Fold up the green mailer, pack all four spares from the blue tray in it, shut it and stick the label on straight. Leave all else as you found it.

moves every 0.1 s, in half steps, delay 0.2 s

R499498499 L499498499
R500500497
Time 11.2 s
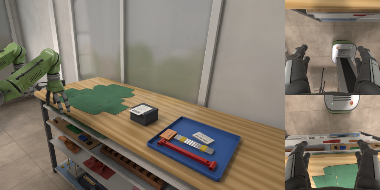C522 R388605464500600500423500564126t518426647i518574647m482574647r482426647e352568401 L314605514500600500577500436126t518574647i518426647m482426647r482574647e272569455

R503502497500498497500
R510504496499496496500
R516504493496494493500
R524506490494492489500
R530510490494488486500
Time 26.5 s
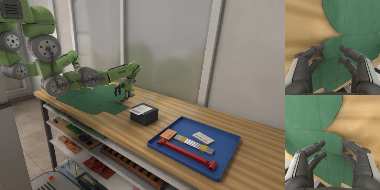C522 R461618545462589526573546450041t518474647i518531648m482531648r482475647e427565477 L381618600538589474573454449039t518525647i518470647m482470648r482525647e329573545

R470470518i500489498m500490498 L527468479i500509498m500509498
R489494506i500489498m500490498 L507494493i500509498m500509499
R514518489 L482518510i500507499
R530528479m500495500 L467526521
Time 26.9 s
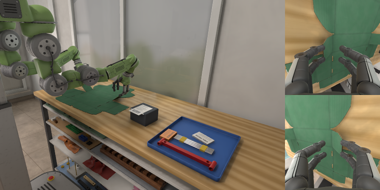C522 R457610547463589526573545450037t518474647i518528647m482528646r482475647e425565478 L385610597538589475573455449036t518525647i518474646m482473646r482525647e330569544

R531522477501500504500m500498500 L466522523497500497500i500501500
R524516482504498513500i500502501m500503501 L473518516490502493500i500496501m500497501
R516518487506494523500i500505501m500505501 L483516508482506487500i500495501m500495501
R511518494507492527500i500506501m500505501 L492518506477508483500
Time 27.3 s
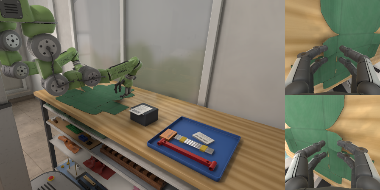C522 R462615544461588527573547450029t518474647i518519645m482520645r482475647e428566477 L380615601538588473572453450029t518525647i518480645m482480646r482525647e328570547

R510520496507492527500e548498517 L494518508477508483500
R508520497507492527500 L493520507477506483500
R506516497506494525500 L496516504479506484500
R493506504504496516500 L506506494487504490500
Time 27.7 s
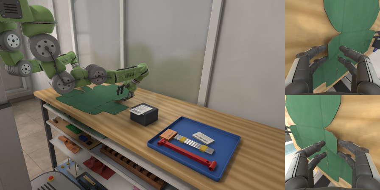C522 R465619543445578528565562456034t518474647i518525646m482525646r482475647e438564479 L378618603546578458564438455034t518525647i518476646m482475646r482525647e327568555

R477502508 L517502483496502496500
R469498514 L523500477
R472498514 L524498479
R482498510 L516498487
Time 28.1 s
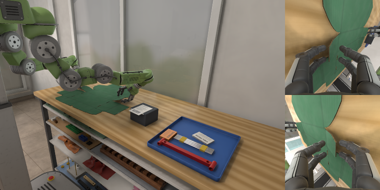C522 R463621544434570528558571460035t518474647i518525646m482525646r482475647e442563482 L380621601550570448558429460034t518525647i518475646m482475646r482525647e328567559

hold
hold
hold
hold
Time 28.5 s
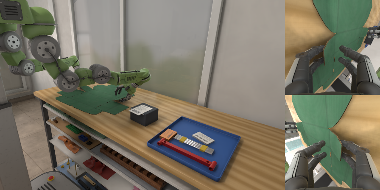C522 R460621546435570528558571460035t518474647i518525646m482526647r482475647e440564482 L383621600550570449558429460034t518525647i518475646m482475647r482525647e328568558

hold
L499498496
R499498496 L497496494
hold
L497498497
